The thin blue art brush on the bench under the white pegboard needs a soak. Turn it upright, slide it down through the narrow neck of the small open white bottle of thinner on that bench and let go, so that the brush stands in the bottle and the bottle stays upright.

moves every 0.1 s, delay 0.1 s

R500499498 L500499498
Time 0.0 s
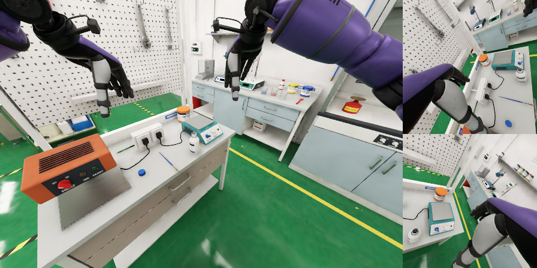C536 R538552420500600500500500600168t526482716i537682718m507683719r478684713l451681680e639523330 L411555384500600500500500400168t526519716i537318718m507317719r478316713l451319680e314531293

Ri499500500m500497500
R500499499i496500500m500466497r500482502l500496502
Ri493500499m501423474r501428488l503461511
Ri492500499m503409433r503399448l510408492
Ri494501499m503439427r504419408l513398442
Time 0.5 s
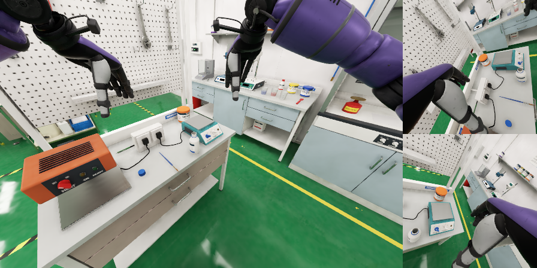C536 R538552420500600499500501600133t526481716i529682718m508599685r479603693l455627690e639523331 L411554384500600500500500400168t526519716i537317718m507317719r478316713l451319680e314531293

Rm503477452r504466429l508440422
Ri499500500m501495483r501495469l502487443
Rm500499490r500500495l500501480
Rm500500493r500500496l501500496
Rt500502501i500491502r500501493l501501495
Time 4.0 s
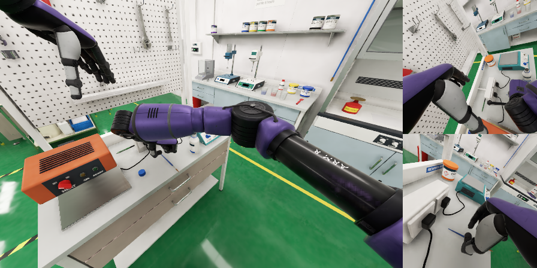C536 R443640397491599511575499566006t530558695i532606698m510576630r483571615l463569604e539553334 L396536382500600500500500400168t526519716i537318718m507317719r478316713l451319680e311526288

R500498499
hold
Rl501500500
hold
hold
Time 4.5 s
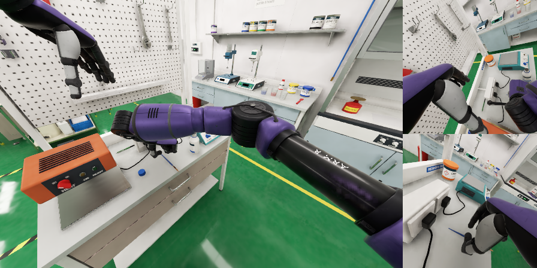C536 R443640397491599511575500566007t529559695i532606698m510576630r483570616l463568604e539553334 L396536382500600500500500400168t526519716i537317718m507317719r478316713l451319680e311526287

R501499497
L501498497
Ri499500499m501500500
hold
Ri499500500 L500499499
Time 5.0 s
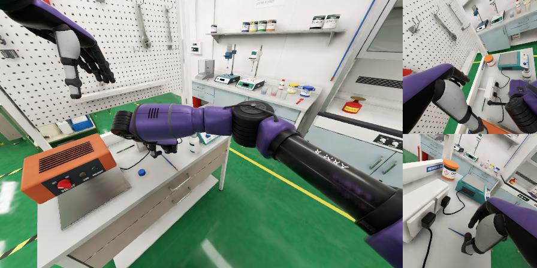C536 R443640397491599511575500566007t529559695i531606698m511576630r483570616l463568604e539553335 L396535381500600500500500400168t526519716i537317718m507317719r478316713l451319680e311526287

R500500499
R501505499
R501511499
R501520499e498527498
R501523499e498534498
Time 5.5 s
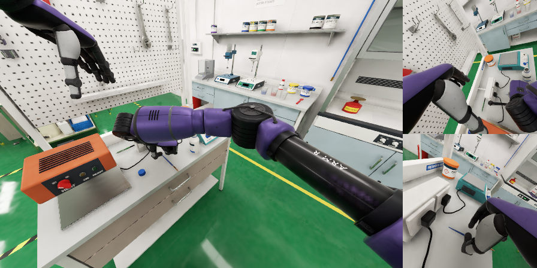C535 R444647397491599510575500567007t529559695i531607698m511576630r483570616l463568604e539557335 L396536382500600500500500400168t526519716i537318718m507317719r478316713l451319680e311527288

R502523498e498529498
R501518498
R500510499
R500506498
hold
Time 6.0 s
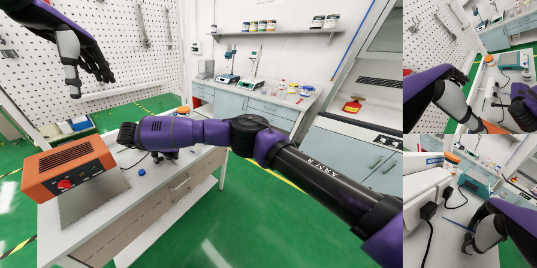C535 R444653397491599511575499566007t529559695i531606697m511576630r483570616l463568604e539564334 L396535382500600500500500400168t526519716i537317718m507317719r478316713l451319680e311526288

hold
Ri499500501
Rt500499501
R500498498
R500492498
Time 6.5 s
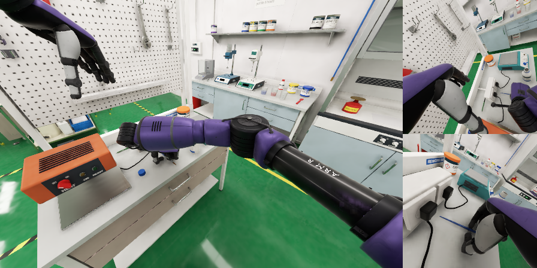C535 R444653397491599511575499566007t529558696i530606698m511576630r483570616l463568604e539564334 L396536382500600500500500400168t526519716i537318718m507317719r478316713l451319680e311526288

R497483504500499500500
R492477511500498500500
R488486518499496500500
R485502521500495500500
R490514516501496501500i501499500m499500500
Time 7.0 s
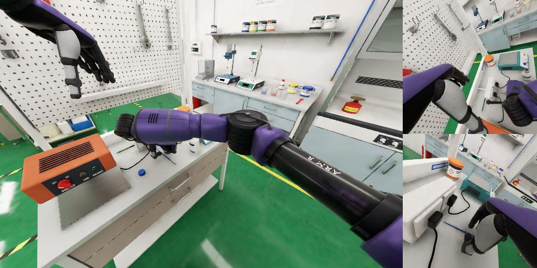C535 R439647404492599508571500570007t529558696i530607698m511576630r483570616l463568604e534560332 L396535382500600500500500400168t526519716i537318718m507317719r478316713l451319680e311526288

R496516506e495523496
R501512500e500524499
R501509497e500522498
R501506498
Rt500501500
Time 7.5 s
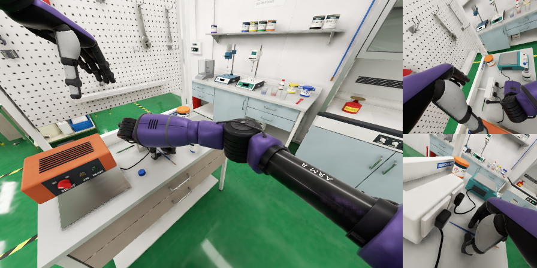C535 R438653406490599510570500571007t529558696i531605698m510576630r483570616l463568604e534567332 L396536382500600500500500400168t526519716i537317718m507317719r478316713l451319680e311526288

Ri499501500
hold
Rt500503500i500498501
Rt500504500i500496501
Rt500504500
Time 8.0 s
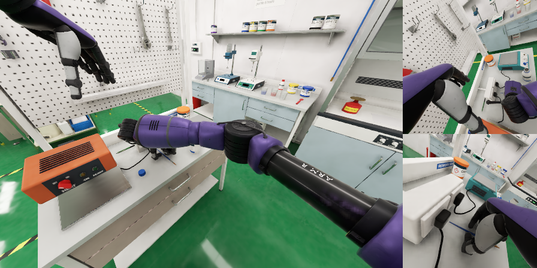C535 R438653407490599510570500571003t530561695i531604697m510576630r483570616l463568604e534567332 L396536382500600500500500400168t526519716i537317718m507317719r478316713l451319680e311527288

Rt500503500i500496500
Ri500496501
Rt500502501
Rt500503501i500496501
Rt500503500
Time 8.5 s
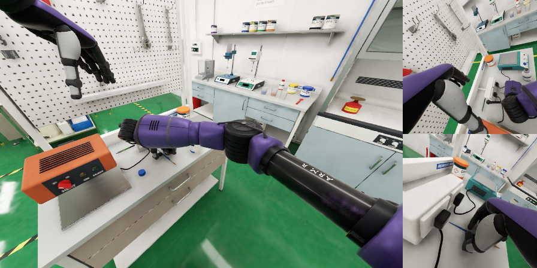C535 R438653407490599510570500571000t530565696i532599698m511576629r483570616l463568604e534567332 L396536382500600500500500400168t526519716i537317718m507317719r478316713l451319680e311527288

Rt500504500i500496500
Ri500496500
Rt499503500i500496501
Rt499503500i500496501
Rt499499500i499501500
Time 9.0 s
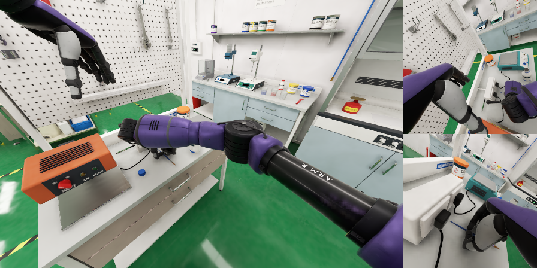C535 R438653407490599510570500571000t529569696i532594698m511576629r483570616l463568604e534567332 L396536382500600500500500400168t526519716i537317718m507317719r478316713l451319680e311527288

Rt500502499i500498499m500501499r500500498l500500499
Rm500501496r500501496l500500497
R499499497m500500495r500501495l500501496
R499495497m500500496l501501497
R499489498
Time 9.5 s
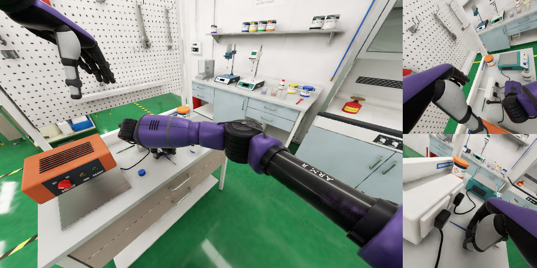C536 R438653406490599510570500571000t529569695i532593697m511576625r483571611l463569600e534567332 L396536382500600500500500400168t526519716i537317718m507317719r478316713l451319680e311526287

R500482499t501504499i500497499m500500498r500500498l501500498
R501478499m500500497r500501497l500500498
R501477498t501505498i501496498m500500497r500501497l500501497
R500479498t501506498i501495498m500500497r499501497
R500482498m500500497l501501498
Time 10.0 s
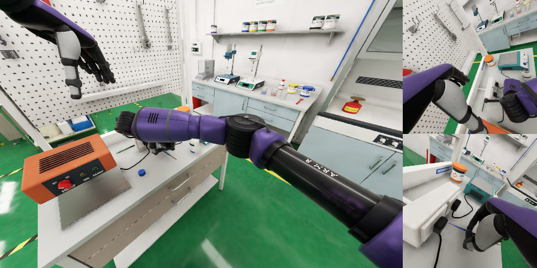C536 R438642406490599510570500571000t530570696i532593698m511577620r483572606l462571597e535561333 L396536382500600500500500400168t526519716i537317718m507317719r478316713l451319680e311526287

R500490498t501507497i501494497m500500497r500501498l501500498
R500496499t501508497i501493497m500500497r500501497l501500497
Rt501509496i501492496m500501496r500501496l500501497
Rt501507497i501493497m500501495r499501496l500501497
R501498498t501506497i501495497m500501495r499501496l500501497
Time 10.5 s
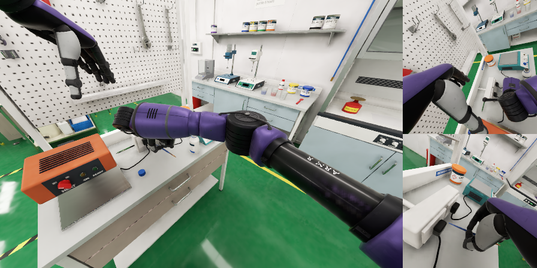C536 R438640406490599510570500571000t529570696i532593698m511578614r482573601l462572592e535560332 L396536382500600500500500400168t526519716i537317718m507317719r478316713l451319680e311527287

R501491498501499502500m500501496r500502497l500501497
R502483499502498506500r500502497
R505470500504497510500t501507497i501494497e535499514
R508460500504495514500t501508497i501493497m500500499e550497518
R510455501504494517500t502509496i502492496e556482519
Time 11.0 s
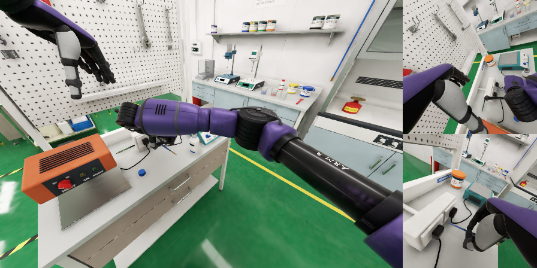C536 R438629407476596516566504575000t529570696i532593698m512579610r483575598l461573589e550557339 L396536382500600500500500400168t526519716i537317718m507317719r478316713l451319680e311527287

R512457502504494517500t502511495i502490495e559481516
R514459502504494517500t502512494i502489494 Le505502508
R515461502503493517500t502513494i502488494
R518462503504493518500
R520467503504493518500
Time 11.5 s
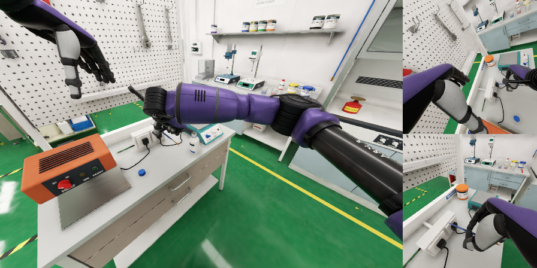C535 R444604409443579522553515584000t530570696i533592698m512579610r483575598l461573589e583550345 L396536382500600500500500400168t526519716i537318718m507317719r478316713l451319680e311526287

R521470504504494518500
R522472504504494518500
R524474503505493518500
R526477503506493518500e559545488
R527479504506493519500e556551484
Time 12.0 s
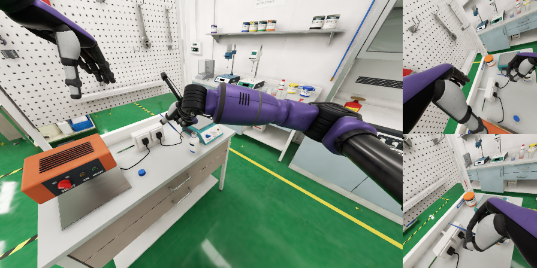C535 R453590411421558521538520590000t530570696i533592698m512579610r483575598l461573589e614561343 L396536382500600500500500400168t526519716i537317718m507317719r478316713l451319680e311526287

R528483504505494519500
R529484504506494519500
R529486503506494519500
R530489503506494519500
R530491503507494520500
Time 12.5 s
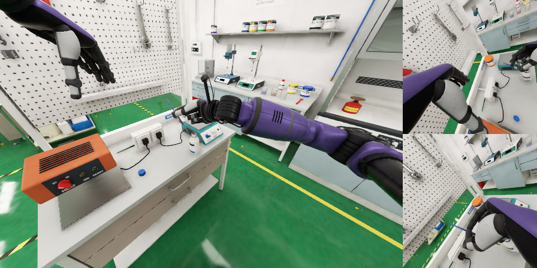C536 R468579413404525514519519596000t530570696i533592698m512579610r483575598l461573589e640581331 L396536382500600500500500400168t526519716i537317718m507317719r478316713l451319680e311526287

R530494502507494520500
R530496502506494519500
R530497502506495519500
R528499501506495519500
R525502500505496517500e499552473
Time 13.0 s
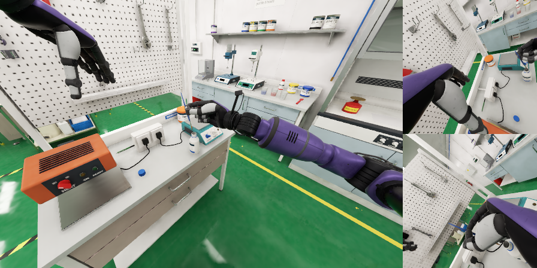C535 R481575414400496504504513599000t530570696i533592698m512579610r483575598l461573589e654602316 L396536382500600500500500400168t526519716i537318718m507317719r478316713l451319680e311526287

R521502500504497514500e493548478
R515502500503498511500
R509501500502500508500
R505500500501501505500
hold
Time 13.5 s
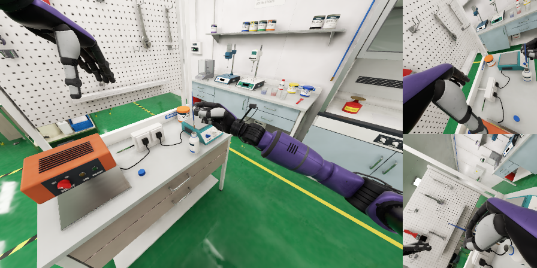C536 R488575414402481499498507600000t530570696i533592698m512579610r483575598l461573589e654616308 L396535382500600500500500400168t526519716i537317718m507317719r478316713l451319680e311526287

hold
hold
hold
hold
R499498498
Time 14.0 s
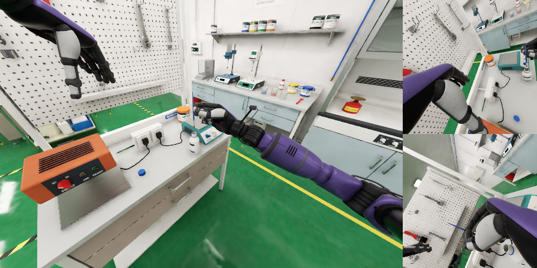C536 R489575414402480500499508600000t530570696i533592698m512579610r483575598l461573589e653618307 L396536382500600500500500400168t526519716i537317718m507317719r478316713l451319680e311526287

R499497498
hold
hold
hold
R499501498
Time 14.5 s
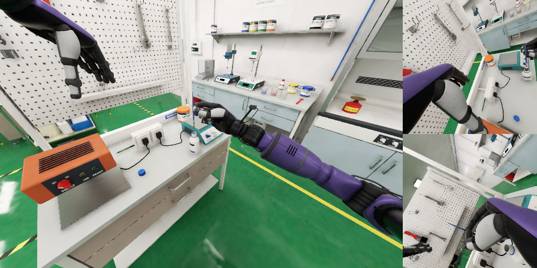C536 R488574414402480500499508600000t530570696i533592698m512579610r483575598l461573589e653618307 L396536382500600500500500400168t526519716i537317718m507317719r478316713l451319680e311526287

R499504498e495500503
R499507498e494503502
R499510498e493505501
R499516498e493507499
R499519499500500500500e492509498
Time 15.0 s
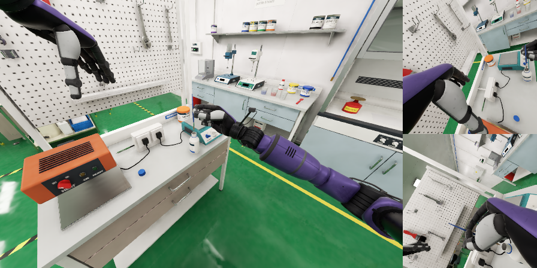C536 R488579414402480500498508600000t530570696i533592698m512579610r483575598l461573589e651621306 L396536382500600500500500400168t526519716i537317718m507317719r478316713l451319680e311526287

R498522499500500499500e493508499
R497526499500500497500e494505501
R497528499500500497500e495504501
R498529498499500496500e497500502
R499531498499501496500e499497503
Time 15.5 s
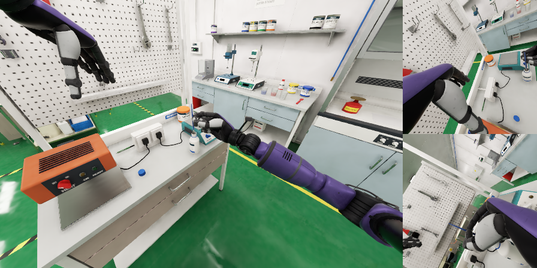C536 R487594414401485500498508600000t530570696i533592698m512579610r483575598l461573589e650627302 L396536382500600500500500400168t526519716i537317718m507317719r478316713l451319680e311526287

R499530498500501496500e500494504
R500528498500500495500e501493506
R501525499500500496500e501492507
R502522499499500496500e501491507
R501516499e500491508
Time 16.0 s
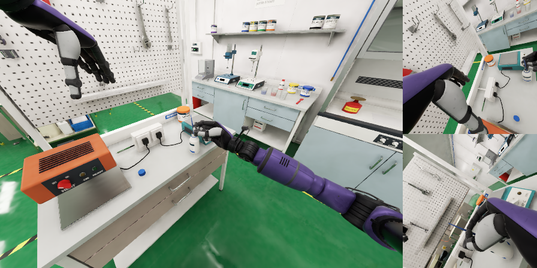C536 R487610414400491500500508600000t530570696i533592698m512579610r483575598l461573589e651628300 L396536382500600500500500400168t526519716i537317718m507317719r478316713l451319680e311526287

R500510498500500498500e500490509
R500507498500500497500t503514494e499491509
hold
hold
R499499498
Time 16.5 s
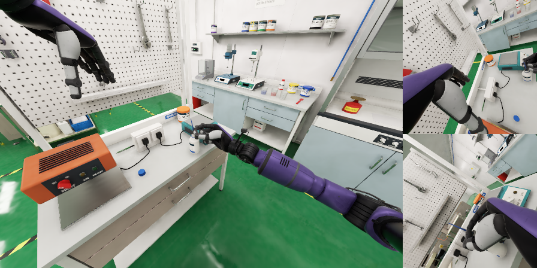C535 R488613414400494500500508600000t530570696i533592698m512579610r483575598l461573589e652627301 L396536382500600500500500400168t526519716i537317718m507317719r478316713l451319680e311526287

hold
Rt502510495i501491495
Rt501503499i500497499
R500499498t500499500i500501500
R501499498t500498500i500502500
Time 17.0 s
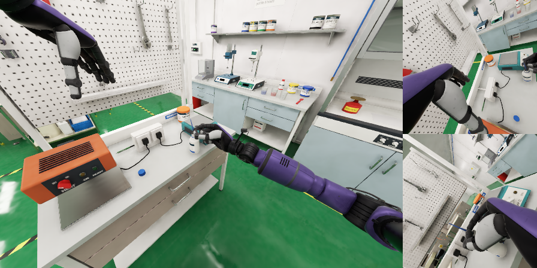C536 R488613414400494500500508600000t530569696i532593698m512579610r483575598l461573589e652627301 L396536382500600500500500400168t526519716i537317718m507317719r478316713l451319680e311526287

Rt500496500i500504500
R501498498t500491501i499509500m500498507r500497504l500499503
R501498498t500484500i498516500m500497512r500498507l500499506
R504498498t499479500i497522500m500497513r500498506l501498505
R507498498t498483508i496519511m499500510r500498511l502497508
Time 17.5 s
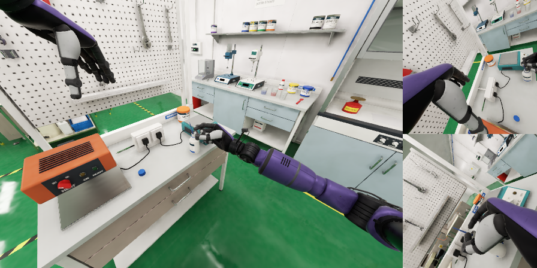C536 R490613414400494500500508600021t529548697i530616699m511575623r483572606l461571595e653626300 L396536382500600500500500400168t526519716i537317718m507317719r478316713l451319680e311526287

R512497498t496486513m499501507l501499505
R517495498501499501500t497491511m500501505r500499507l500501505
R524490498t498495505i499504504r500500503l501500503
R527485497t497500502m500500501l501498504
R529479497t499499499i499502501r500500501l501499502
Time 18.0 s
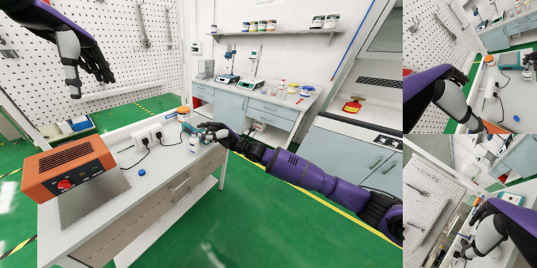C536 R501608414400493501500508600038t524538711i526627712m511576630r483570615l462568604e662619298 L396536382500600500500500400168t526519716i537317718m507317719r478316713l451319680e311526287

R529475498t502499499l501499501
R528472498t502500499
R527472498
R524473497
R521477497
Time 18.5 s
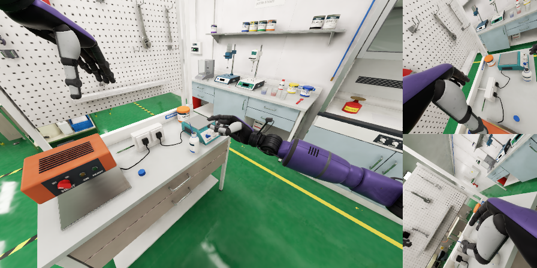C536 R515595415400493501500508600038t526538710i526627711m511576630r483570616l463568604e676602296 L396536382500600500500500400168t526519716i537317718m507317719r478316713l451319680e311526287

R515484497
R508489498500499500500
R502494498
hold
R499499498
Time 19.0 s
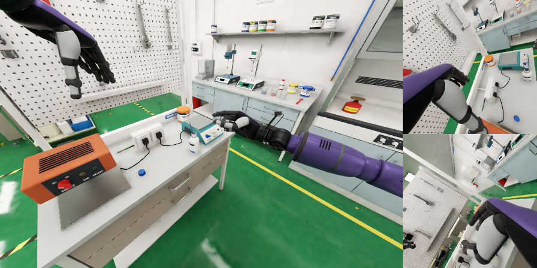C536 R520590414400493500500508600038t526538710i526627711m511576630r483570616l463568604e681594296 L396536382500600500500500400168t526519716i537317718m507317719r478316713l451319680e311526287

hold
hold
hold
hold
R498500497
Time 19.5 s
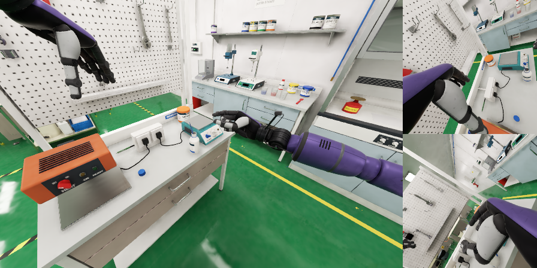C536 R520590414400493500499508600038t526538710i526627711m511576630r483570616l463568604e681593296 L396536382500600500500500400168t526519716i537317718m507317719r478316713l451319680e311526287

hold
hold
hold
hold
hold
